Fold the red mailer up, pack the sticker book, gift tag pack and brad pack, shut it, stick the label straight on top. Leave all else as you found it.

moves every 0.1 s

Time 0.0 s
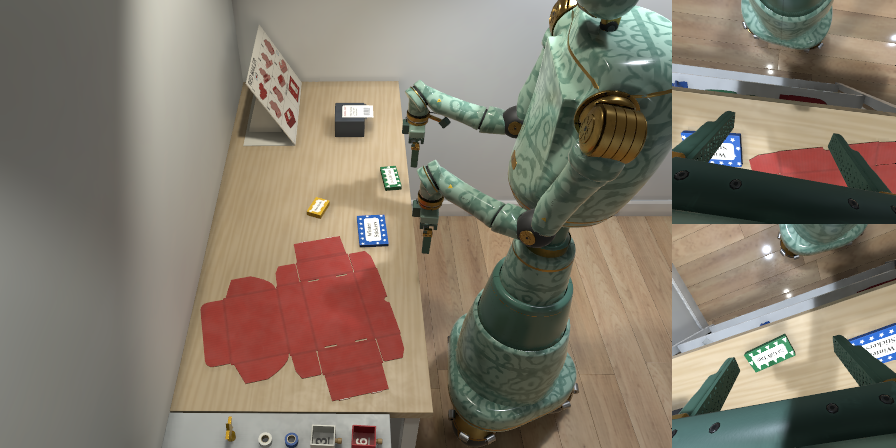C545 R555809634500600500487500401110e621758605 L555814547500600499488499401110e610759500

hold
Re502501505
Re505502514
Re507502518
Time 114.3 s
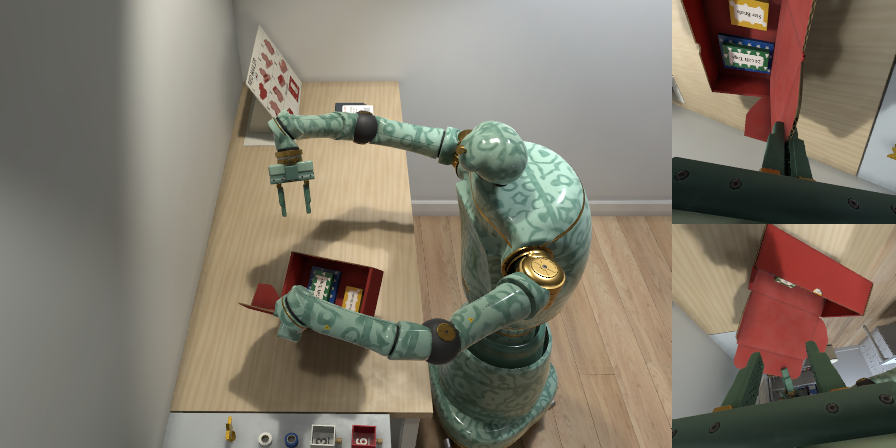C545 R468773525513576436598498517050e512760605 L467790458487585551479548415002e544762425

R505522461496492501500 L503542506500469479500
R506522473498498500460e497511489 L508539511501472481500
R504514487500501500460e499506497 L514531518500482488500
R501505496500501500460e500502500 L517520522499493495500
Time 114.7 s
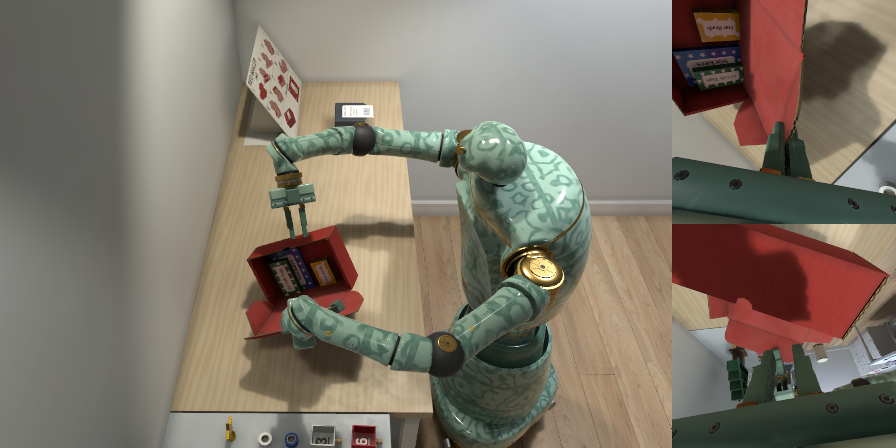C545 R469781515516574435598498522010e510765597 L470805464487586549519550416002e546767421

R501499500500500501479 L513508515
L507502506500502498500
R500500501500501500500
hold
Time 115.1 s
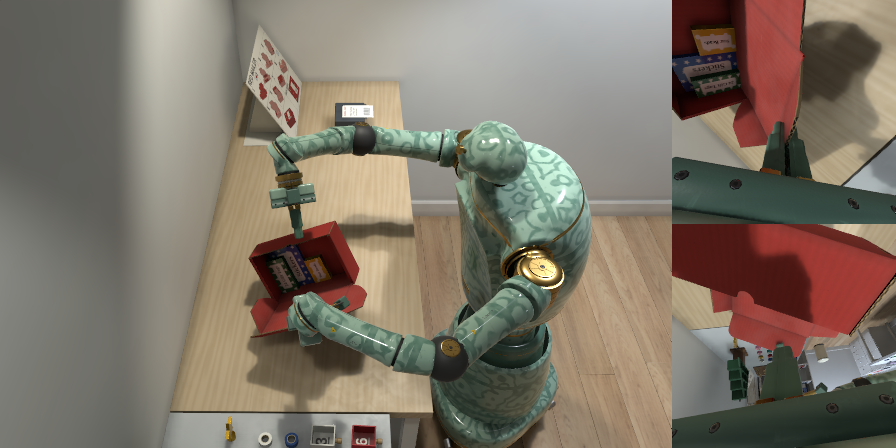C545 R469781515515574435598499521000e510765597 L473806466488586549519551416002e548768419

hold
hold
R498488509500500500540 L497495502498503501500
R496478519500500500540 L492491502497506502500
R496470526500500500538 L490488504497508503500
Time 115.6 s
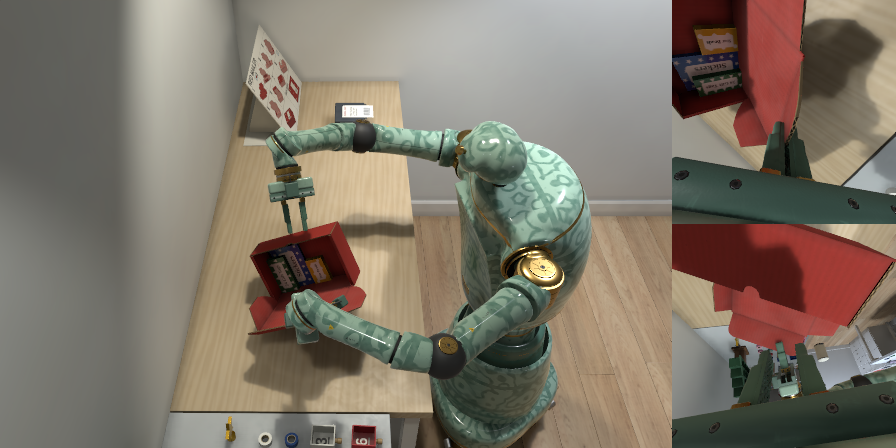C545 R468776519515574435598499521040e511763599 L471804467488587548514550414002e546767421

R496470527 L489489505496510503500
R496473523 L488489505495511504500
R496479518e502491499 L487488507494512504500
R498488510e500498497 L487486509494512505500
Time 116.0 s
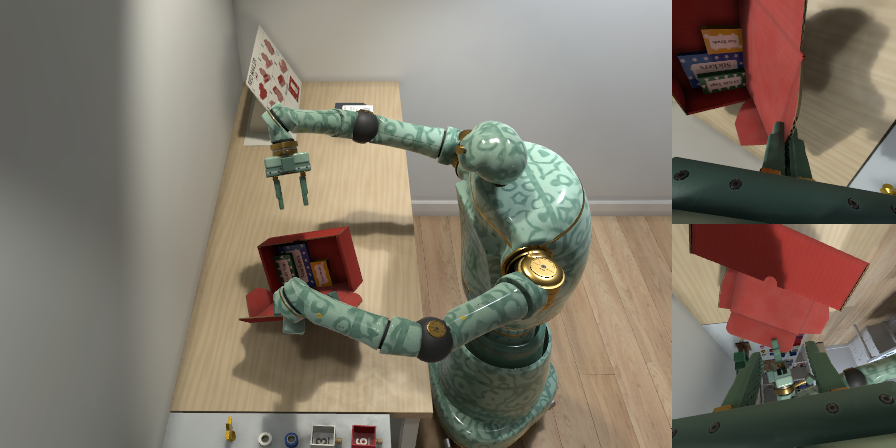C545 R466765529515574435598499521050e512757600 L465799469490589545498545411002e540764429

L487485511495513506500
L488485512495514507500
R501499500 L490485513494514507500
L492485515494515507500
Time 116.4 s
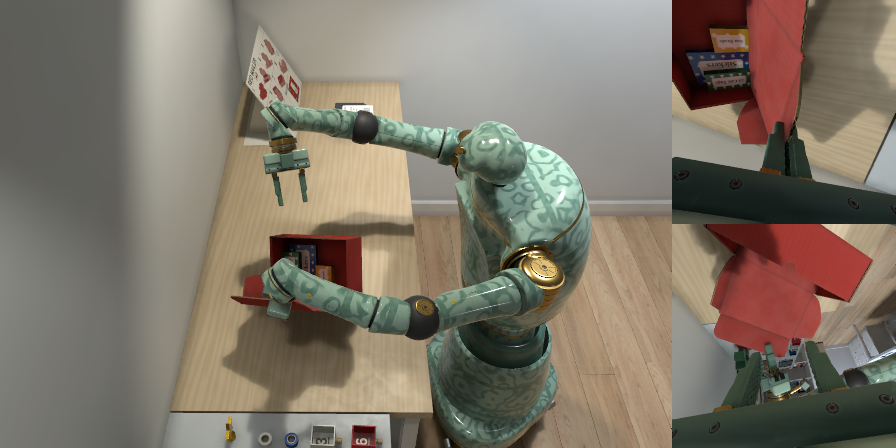C545 R466764530515575435598499521050e512757600 L460793474489591541476538411002e535760440

L494485516494515508500
L497486516495516509500
L500487516495516509500
L503488516495516509500
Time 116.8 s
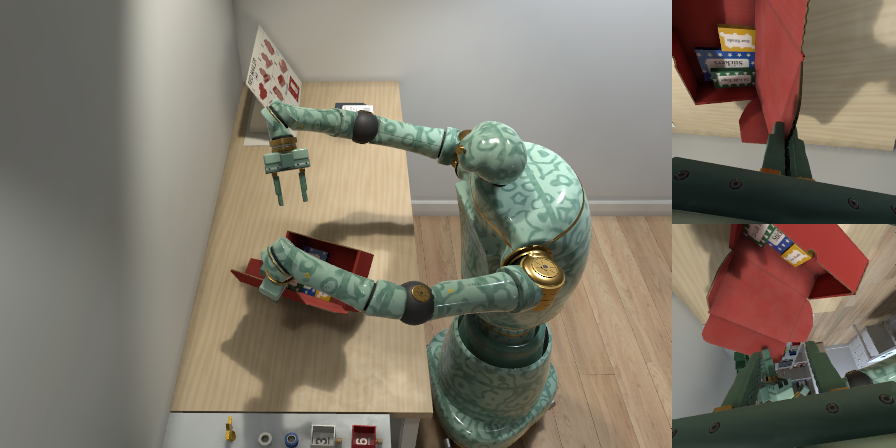C545 R466764530515575435598499521050e512757600 L457787480485591538451527417002e533757446

L505488516496516509500
L508490515497516509500
L510492513497515509500e504498490
L512493511497515509500
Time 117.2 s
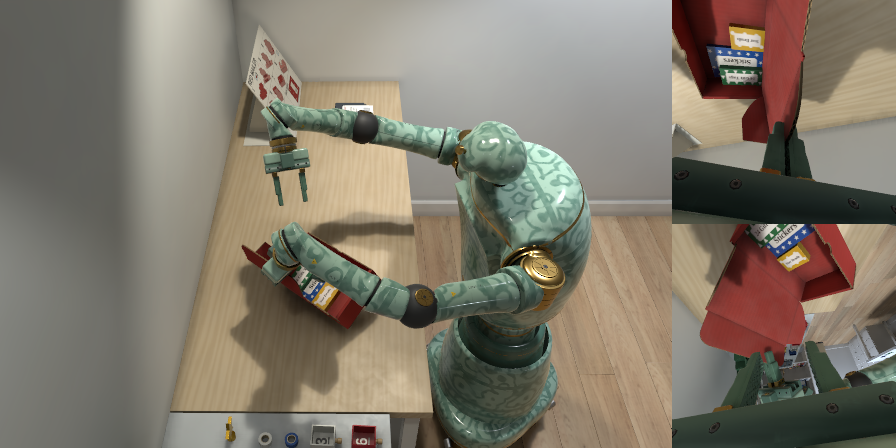C545 R466764530515575435598499521050e512757600 L460782487480590538431514429002e535757442

L514494509498515509500
L515496507498514509500
L515497505499513509500
L515498503500513509500
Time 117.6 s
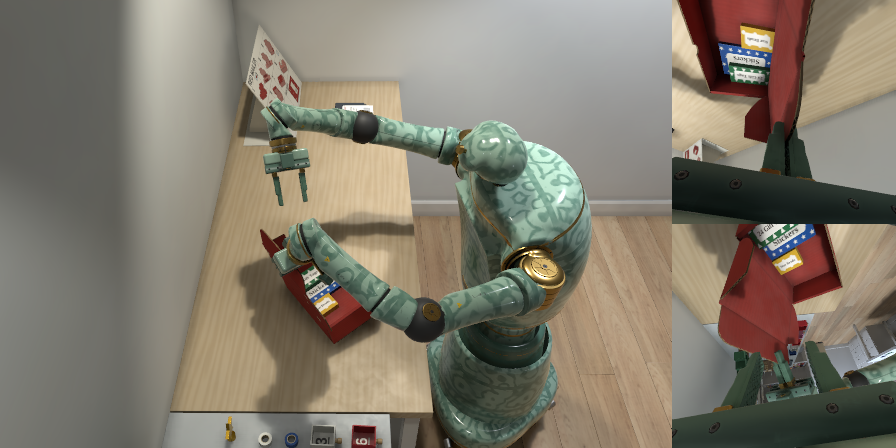C545 R466764530515574435598499521050e512757600 L465780490475587541416501446002e538759435

L515499502500512508500
L514499502499511508500
L513498504499511507500
L512497505499511506500
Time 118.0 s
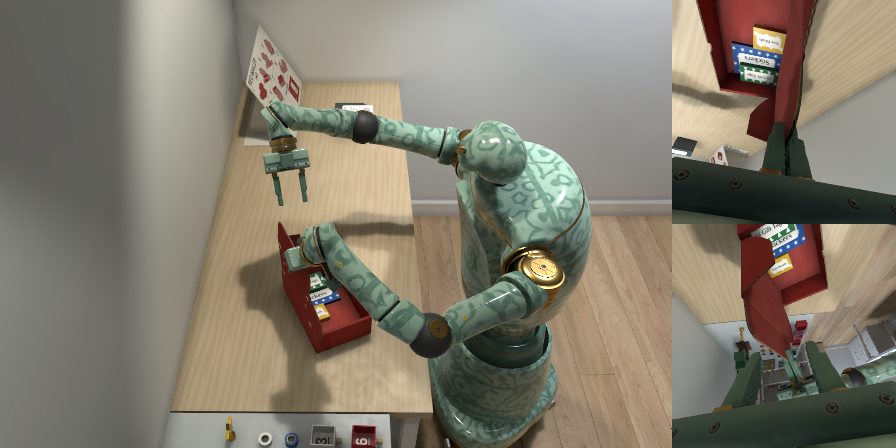C545 R466764530515574435598499521050e512757600 L471780491471585545409490461002e540763429

R501499500 L510497505499510505500
L509497505499509505500
L509497504499508505500
L508498503500507504500
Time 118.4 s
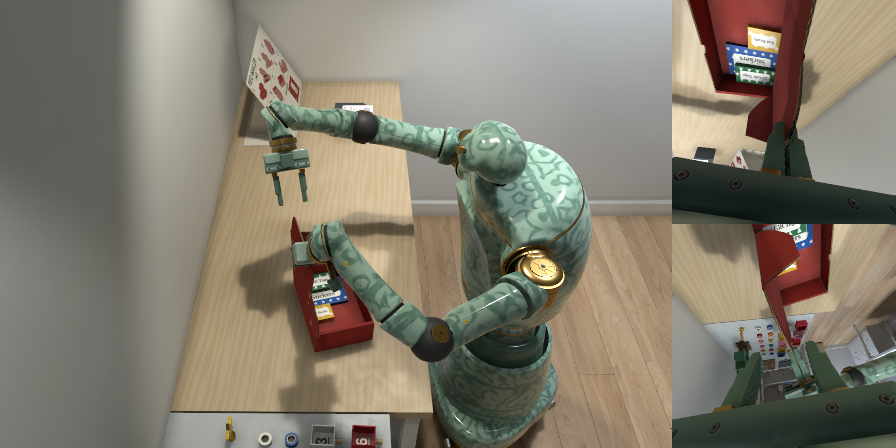C545 R466764530515574435598499521050e512757600 L475779493471584547405482474002e541765427

L507498502500505503500
L504498501500503502500
L502499500501501501500
hold
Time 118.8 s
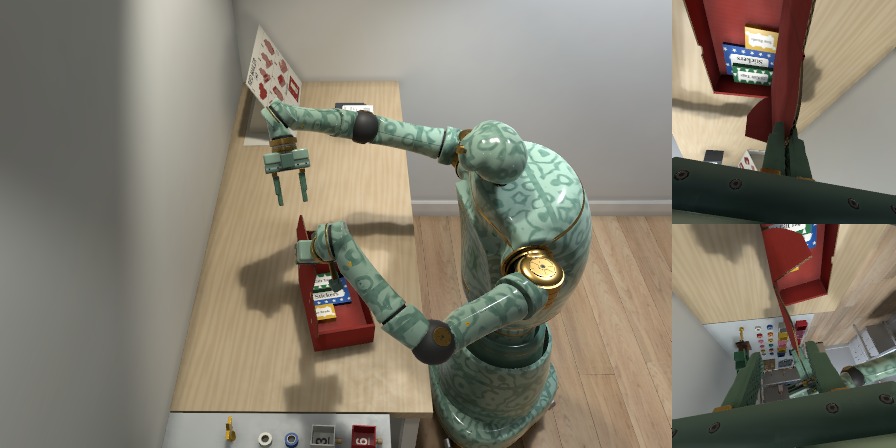C545 R466764530515574435598499521050e512757600 L476779494471583548405479479002e542765426

hold
R506507495499500505500 L501500501
R511515490497500511500 L501501501
R513519487497500513500 L501501501
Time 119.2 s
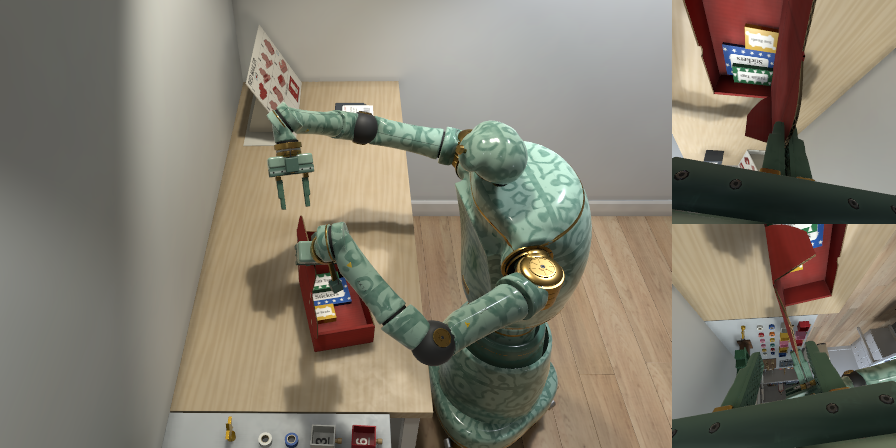C545 R468768528509574434598506521050e512761604 L476780494471583548405479479002e542766426

R513520485497499513500 L501501500500500500538
R510521482498499509500
R506522480499500505500
R502519482
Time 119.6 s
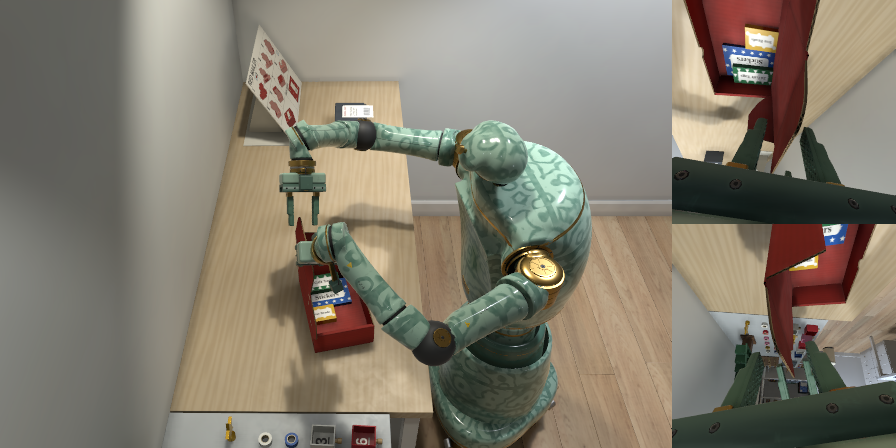C545 R472777520499573432596520521050e512770608 L476780494471583548404479479040e542766426

R501515486
R501508493
hold
R501499500
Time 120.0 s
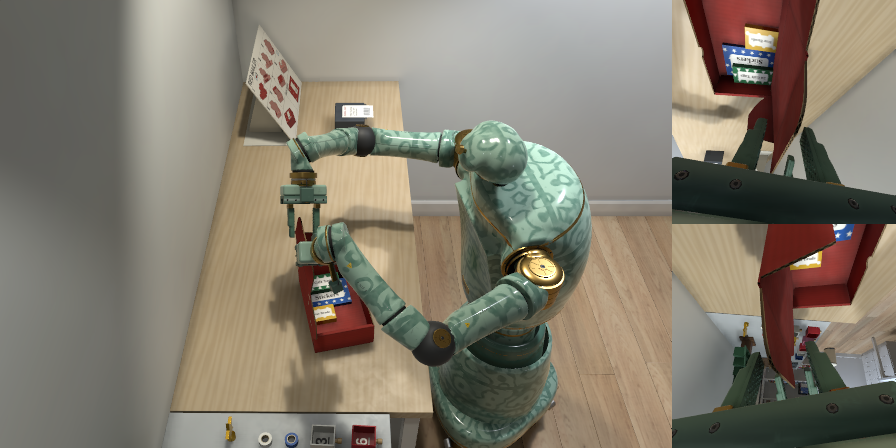C545 R472781516499573432596521521050e511773606 L476780494471583548404479479040e542766426

R501499500500500500460
R500499500500500500460
R500499500500500500460
R501499500
hold
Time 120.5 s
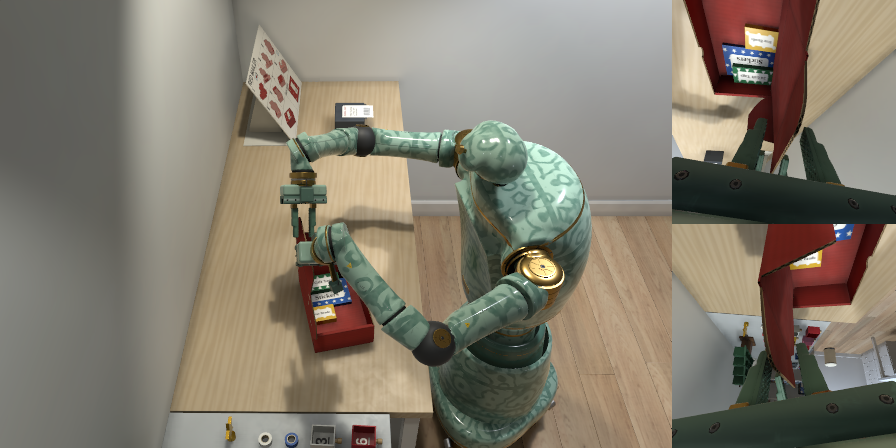C545 R472781516499573432596520521014e511773606 L476780494471583548404479479040e542766426

R501499500500500500470
hold
hold
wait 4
L507483490
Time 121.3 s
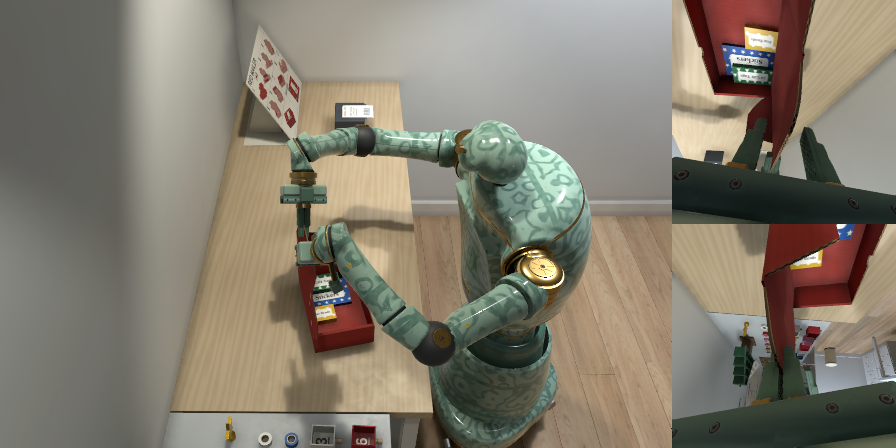C545 R472781516499573432596521521002e511773606 L476780494471583548404479479040e542766426

L514466480501499500500
L526464480502493496500
L535475488504485490500
L542496504507477485500
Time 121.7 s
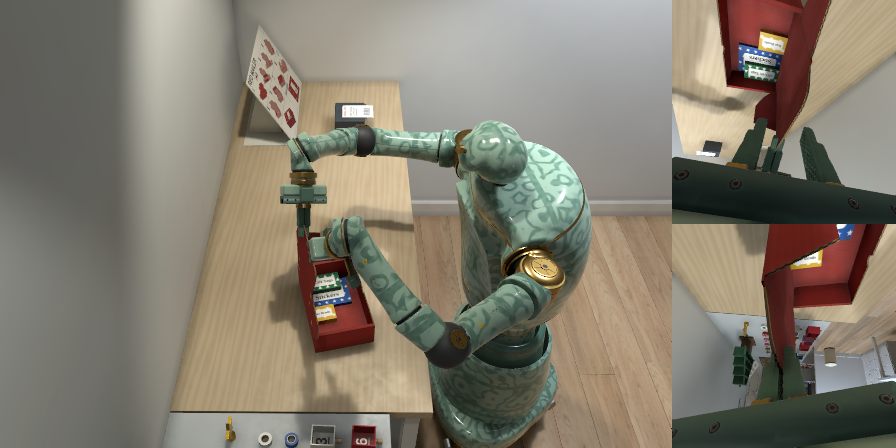C545 R472781516499573432596521521002e511773606 L486768487471583547406486468040e548758419

L542516518509471480460
L528533527510468478500
L510543531510468478500
L497550534510468478500
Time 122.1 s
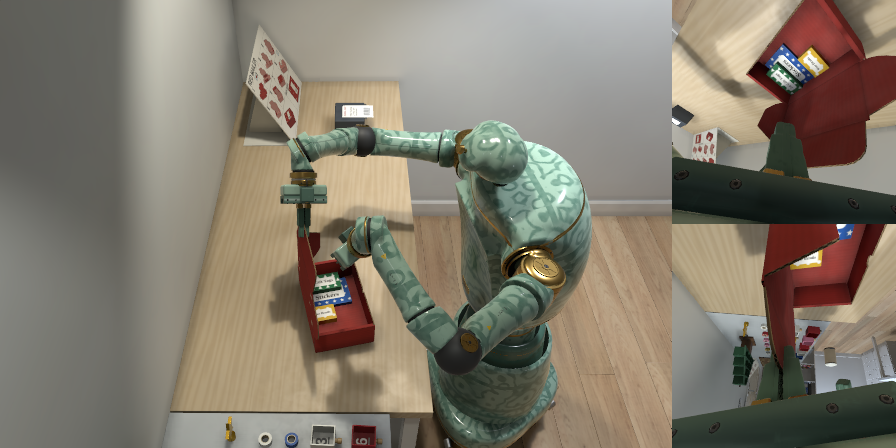C545 R472781516499573432596520521002e511773606 L497780497474584547430518430000e551758417

L490552535511468479500
L488552535511468479500
L487553535511468479500
L486553535510468480500
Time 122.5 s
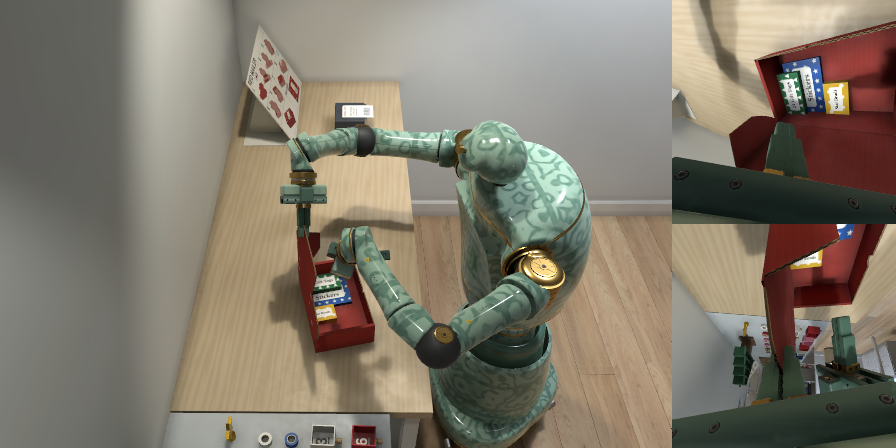C545 R472781516499573432596520521002e511773606 L492802511478584549478545413000e543765425

L486553534509470481500e482519527
L484553532507478486500
L483552529505487492500
L485546523
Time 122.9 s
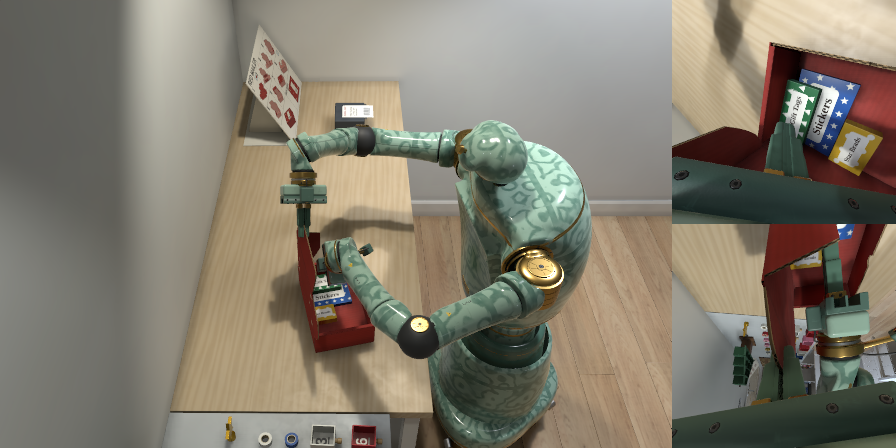C545 R472781516499573432596520521002e511773606 L485824525480584551517554417000e536775437

L487537517501498500500
L492526511
L497519507
L500513503
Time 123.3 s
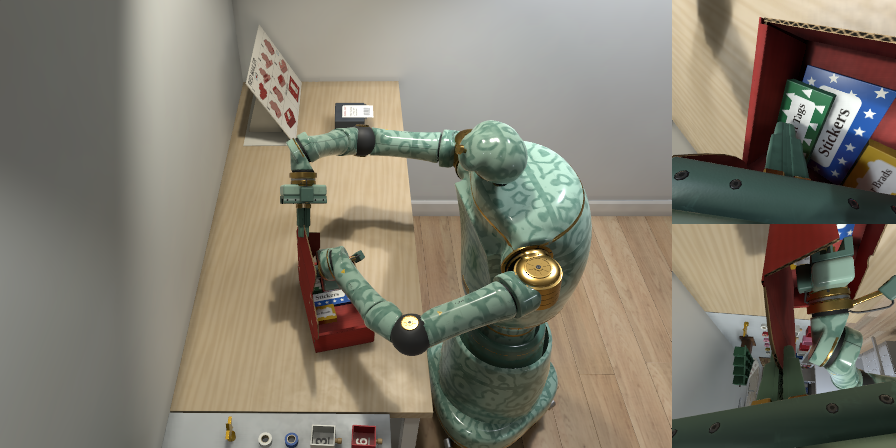C545 R472781516499573432596520521002e511773606 L481837530480584551518554418000e534783444

L501509501
hold
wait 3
L501501500
L501502500
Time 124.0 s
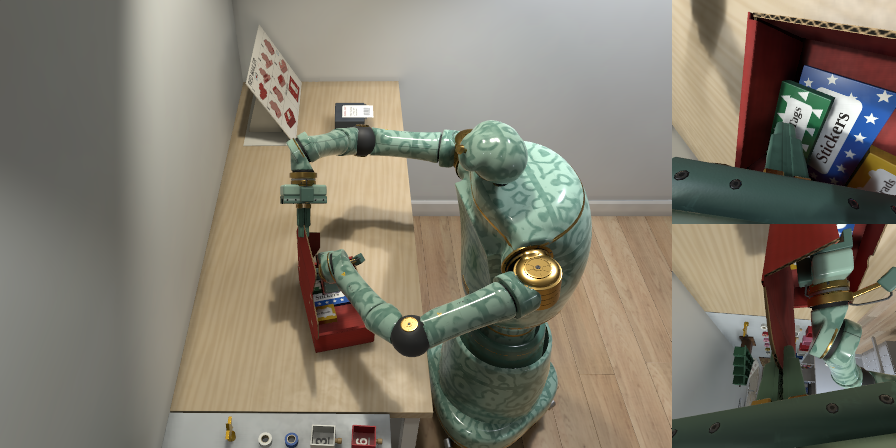C545 R472781516499573432596520521002e511773606 L481839530480583551518555418000e534785444

L502502496
L503502491
L504502488
L504502488
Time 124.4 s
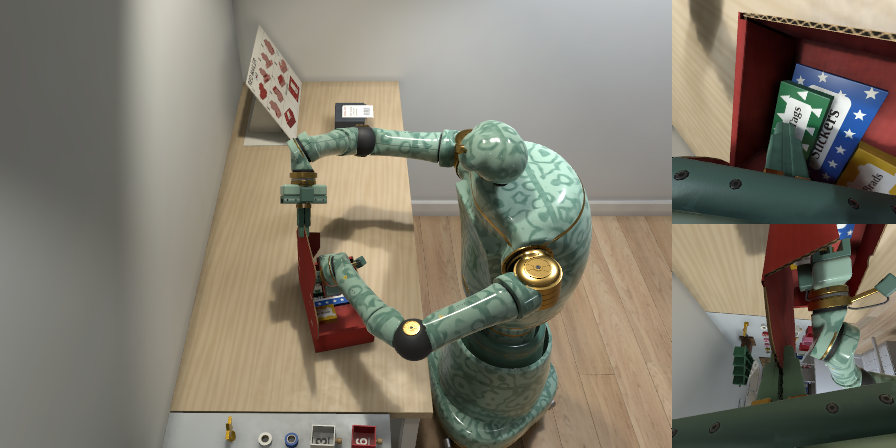C545 R472781516499573432596521521002e511773606 L482839527479583551518555418000e535785441

L504502488
L503502489
L503502493
hold
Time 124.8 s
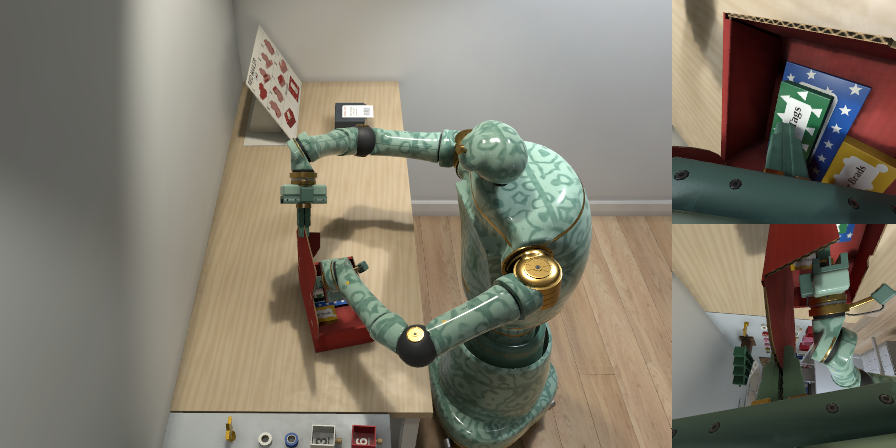C545 R472781516499573432596520521002e511773606 L483839523479583552518555418000e537785437

hold
hold
L504484496
L507466491
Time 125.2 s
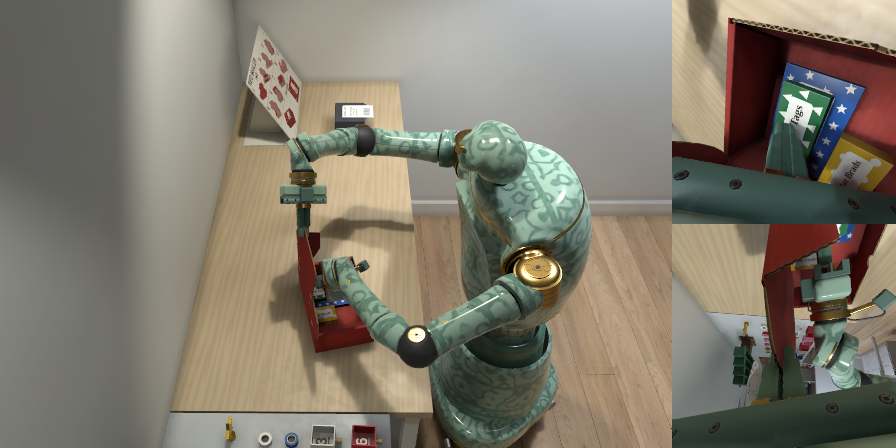C545 R472781516499573432596520521002e511773606 L484835522479583551518555418000e537784436

L510456480
L514458469
R501500500 L516463459
L516468454
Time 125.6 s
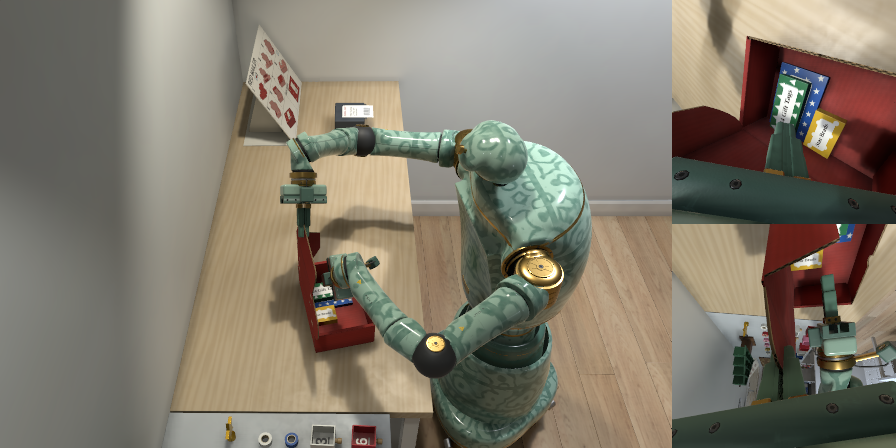C545 R472781516499573432596521521002e511773606 L490819508479583551518555418000e543774424

L514471451e529483465
L512475449499500499500
L507481446499501498500
L502486443498501497500
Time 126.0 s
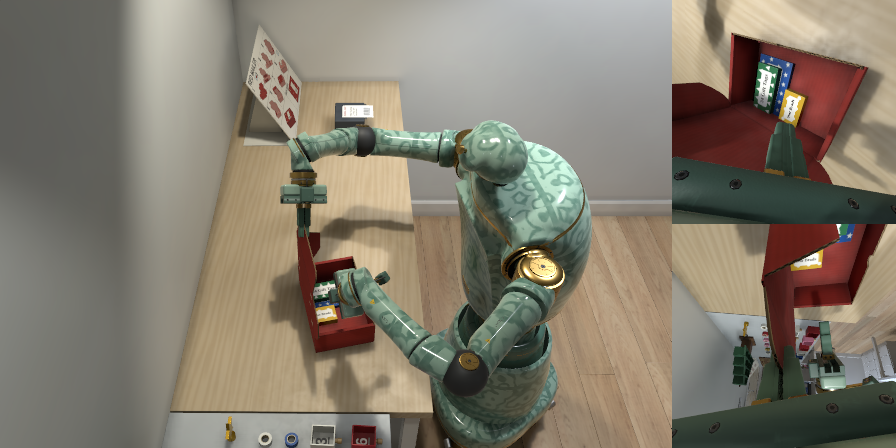C545 R472781516499573432596521521002e511773606 L494809486480584550519554418000e556769411

L499489442498501497500
L497491442498502498500
L493492443498502498500
L487492447498501497500
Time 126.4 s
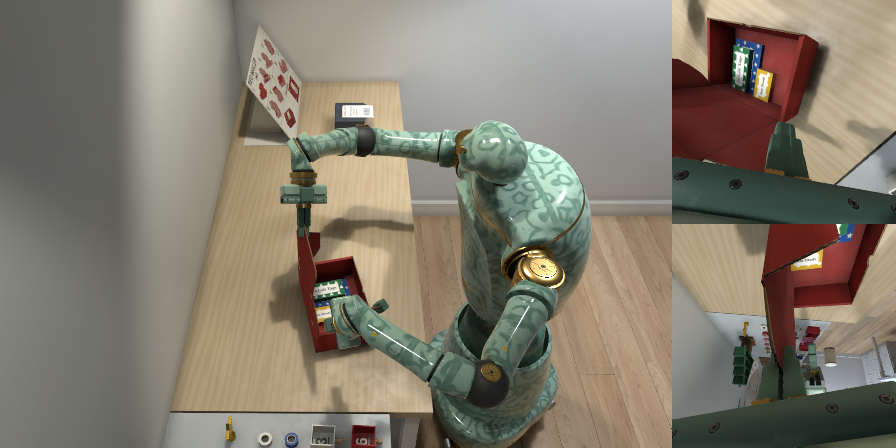C545 R472781516499573432596521521002e511773606 L492806462484586549519551416000e565768404

L471495460499501497500
L457498477499502497500
L456501502
L465502523500501499500
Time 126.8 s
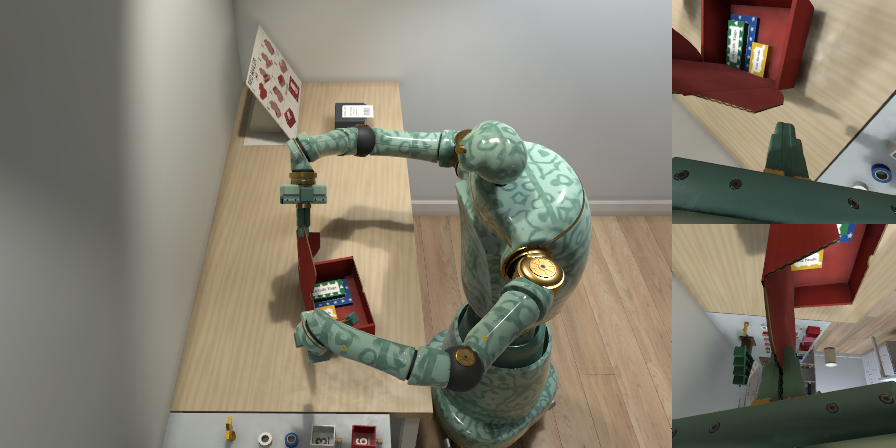C545 R472781516499573432596520521002e511773606 L476805456489587549519550416000e554767412

L481503533
L494502533
L500501520
L501499508
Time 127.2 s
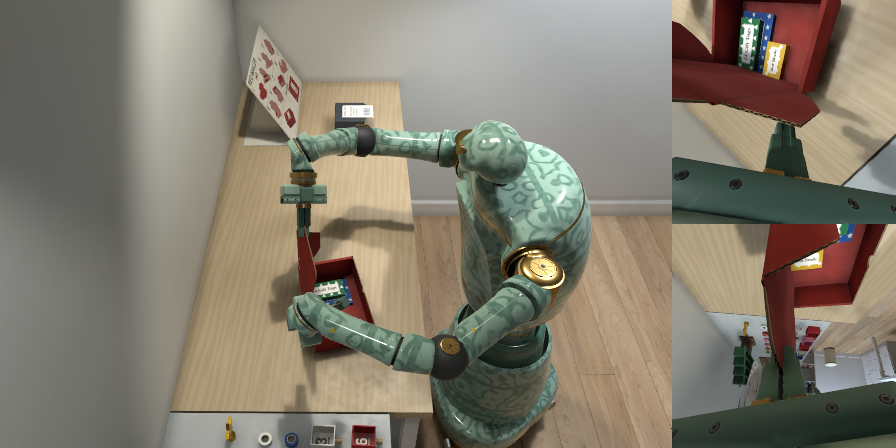C545 R472781516499573432596521521002e511773606 L473806466489587549519550415000e547768419

hold
L500499500
L501500500
L508500498e506496493
L517499496499499500500
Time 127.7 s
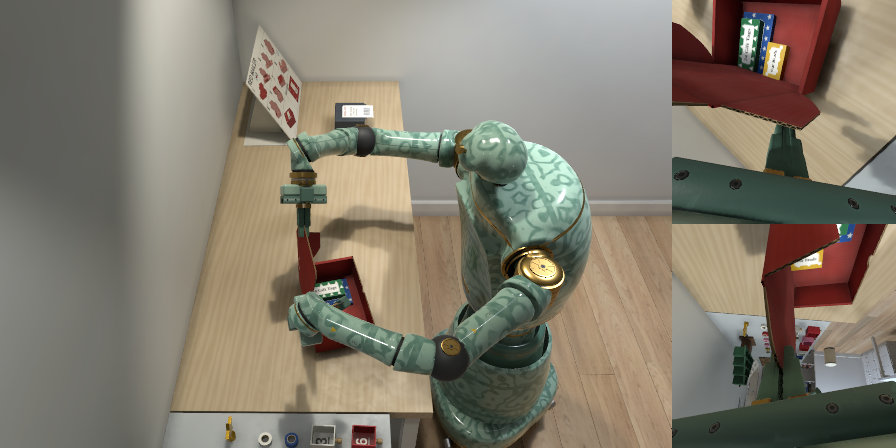C545 R472781516499573432596520521002e511773606 L474807466489587549519550416000e548767418

L522498498495498502500
L523499503491497505500
L522499509487496508500
L521500513485495509500
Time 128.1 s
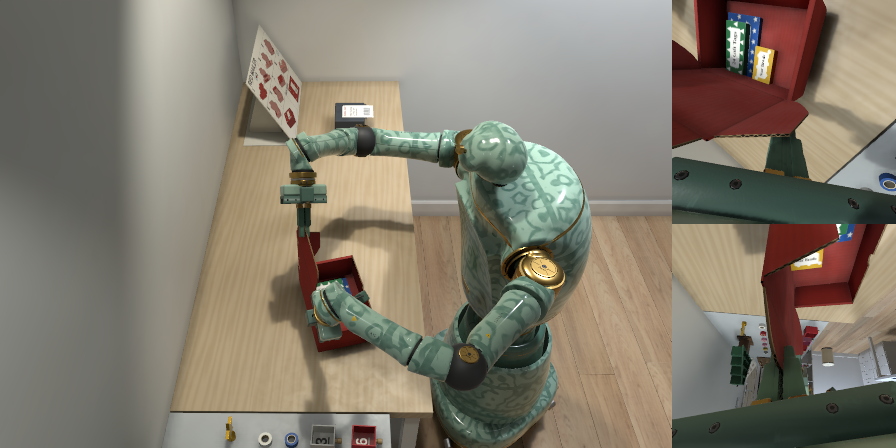C545 R472781516501573431595520522002e511773605 L483806467481591537520541411000e556764411

R499500500500502501500 L518499517484495509500
L515499520484496510500
L510500522483497510500
L505500523483497510500
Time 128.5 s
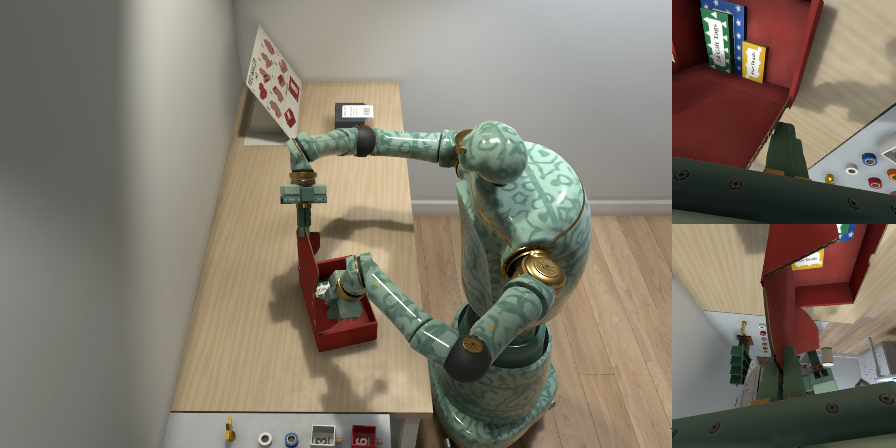C545 R472781516501573431595521523002e511773606 L489806475465593513521521405000e555758413

L498500524484498510500
L494500524486499511500
L490499523488499511500
L486499520490500510500
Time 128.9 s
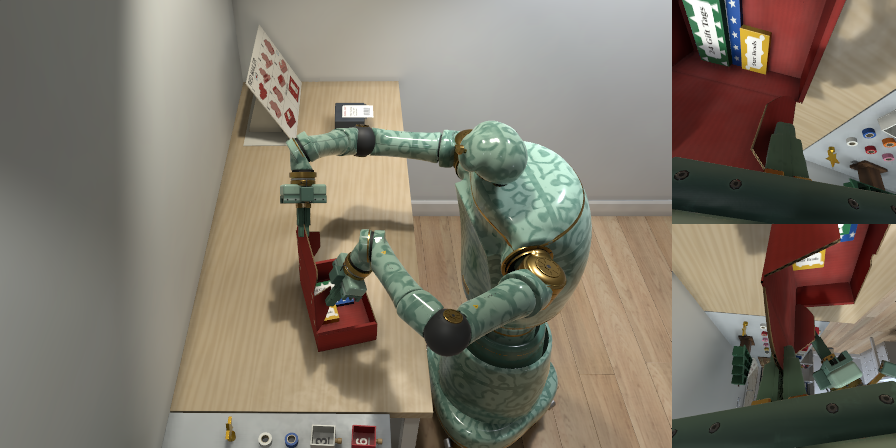C545 R472781517500573431595521521002e511773606 L487807484451587492522504403000e546751425

L484499514494500508500
L484499510498500505500
L486499505499500503500
L491500503500501501500
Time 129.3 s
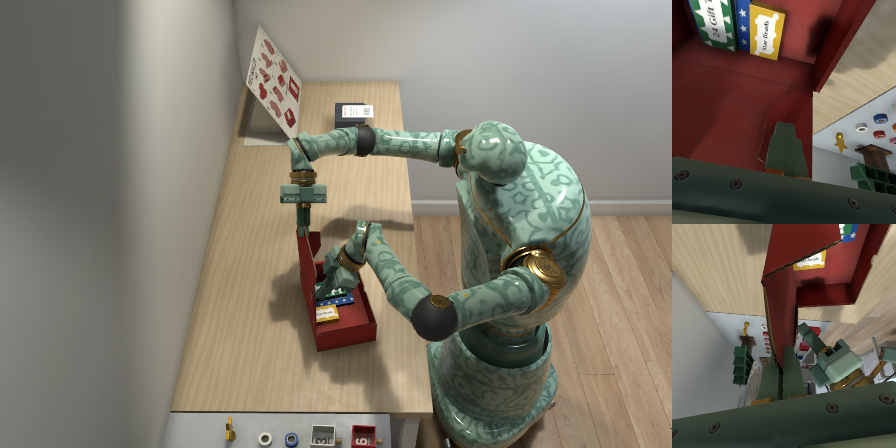C545 R472781517499573431596521521002e511773606 L480806488444582487523500403000e542751431

L505500498501501499500
L517499492501500496500
L522499486504500494500
L520499481508500491500
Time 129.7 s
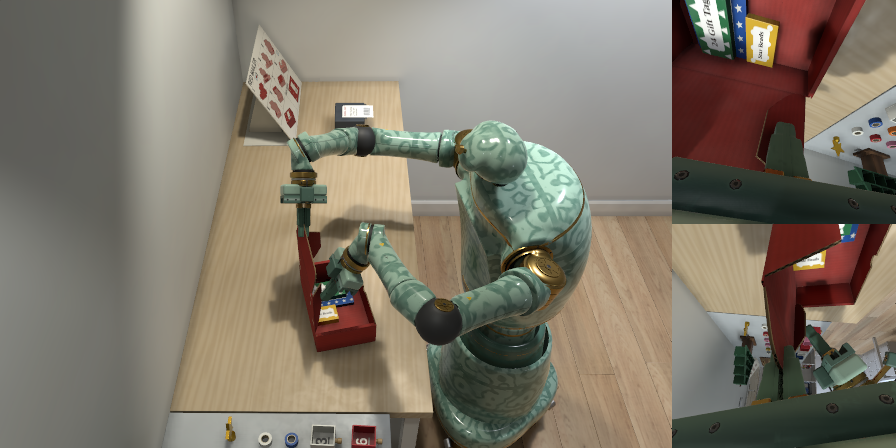C545 R472781517499573431596521521002e511773606 L485806486448585490522501402000e545751427

L514500477511500489500
L508500476513501488500
L502500476516502489500
L498499478516502490500
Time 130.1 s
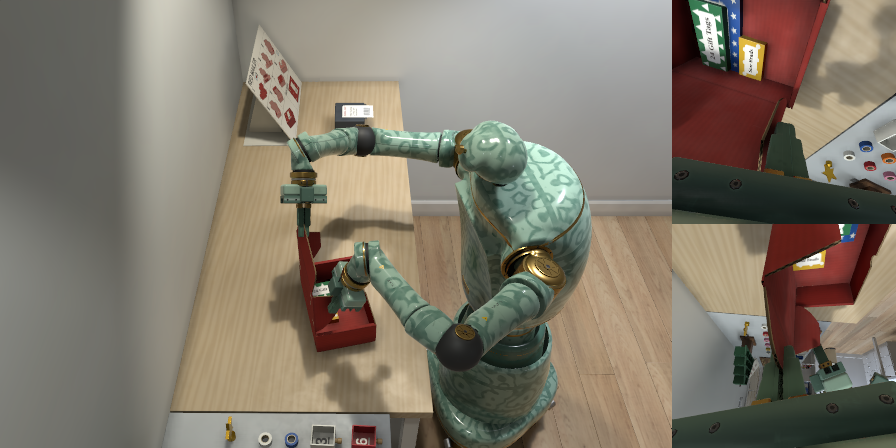C545 R472781517499573431596521521002e511773606 L489806476463592508522517404000e553756415

L498499486510502494500
hold
hold
hold
